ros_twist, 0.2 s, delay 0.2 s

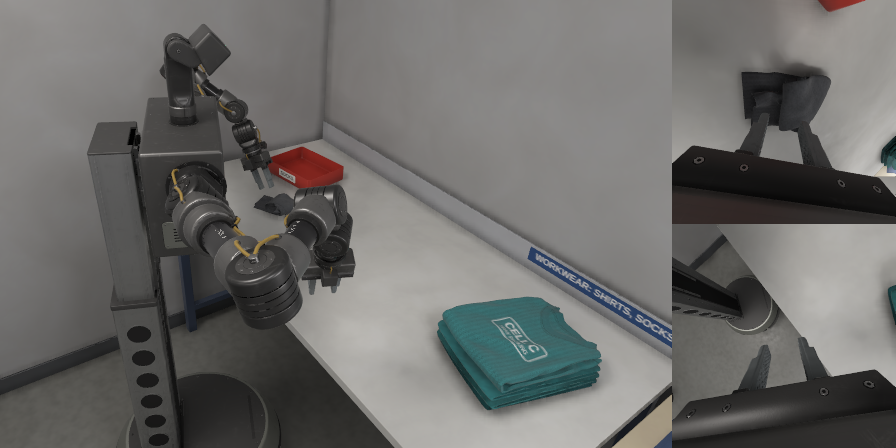R 329 -341 271, 1 34 -94, 100 -5 0, 39. L 301 504 82, 32 -32 -90, 63 -64 45, 41. Base. Camera 99 -1268 1046, 22 82 -53, 97 -23 6

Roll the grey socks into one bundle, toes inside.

right_twist: {linear: {x: 0.000, y: 0.000, z: 0.000}, angular: {x: 0.00, y: 0.00, z: 0.00}}
right_gripper: {position: 0.039}
left_twist: {linear: {x: 0.028, y: -0.027, z: 0.019}, angular: {x: 0.52, y: 0.42, z: -0.11}}
left_gripper: {position: 0.047}
cmd_vel: {linear: {x: 0.000, y: 0.000}, angular: {z: 0.00}}
